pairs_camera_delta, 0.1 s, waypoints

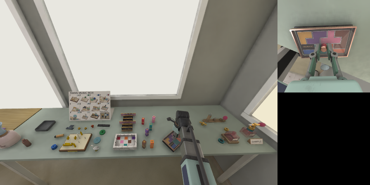R 296 355 746, 0 86 51, 80 -31 52, 19. Base. Camera 740, 0 -86 -51

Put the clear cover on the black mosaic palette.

position x=+0 y=+7 z=+4 rotation rx=+0.0 ry=+0.6 rz=+0.5 grip=-6 | base forward=+0 left=+0 turn_left=+0.0
